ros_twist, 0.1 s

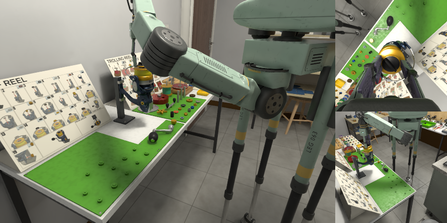R 470 -392 290, 0 0 -100, 97 -24 0, 47. Base. Camera 791 367 431, -46 -79 -41, -87 50 1

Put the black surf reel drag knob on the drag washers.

twist: {linear: {x: -0.003, y: 0.007, z: 0.000}, angular: {x: 0.00, y: 0.00, z: -2.03}}
gripper: {position: 0.044}
cmd_vel: {linear: {x: 0.000, y: 0.000}, angular: {z: 0.00}}
